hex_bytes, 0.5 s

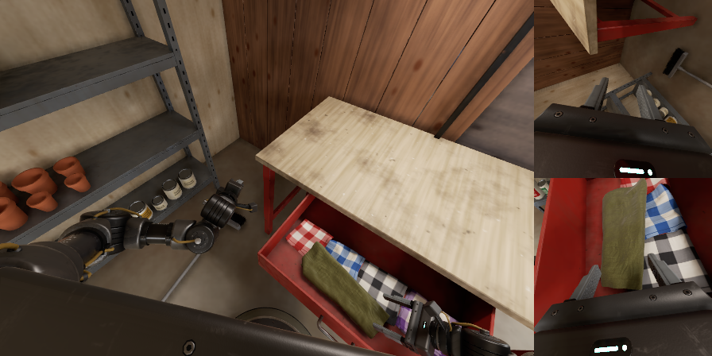R 344 714 76, -59 68 44, 61 1 80, 83. L -113 607 447, 9 60 79, -42 74 -52, 50. Base. Camera 1458, 0 77 64, 100 0 0

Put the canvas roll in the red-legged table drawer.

9C682B91C76443D8AF1CC8008008008008008008A9800800800
